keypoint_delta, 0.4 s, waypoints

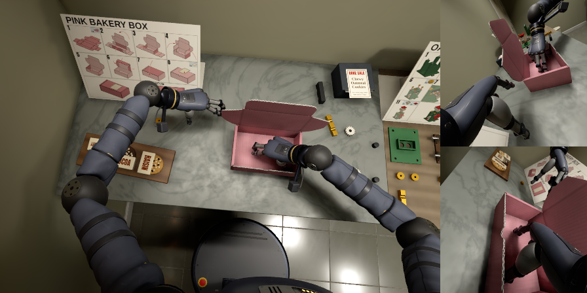R 185 925 204, 0 100 0, -86 0 51, 96, tips 15 -12 123, 23 104 125, 7 106 125, -10 41 66, -21 40 59. L -36 846 331, 28 96 -7, -94 26 -23, 96, tips 15 12 123, 23 -101 126, 7 -106 125, -10 -40 66, -21 -39 59. Base. Camera 947, 1 97 26, 100 -1 0

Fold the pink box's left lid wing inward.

R500518500500500500500500500t500500500i500501500m500501500r500500500l499500499 L500500500500500501500500499t500500500i500496498m500501500r500500500l500500500 B500500500
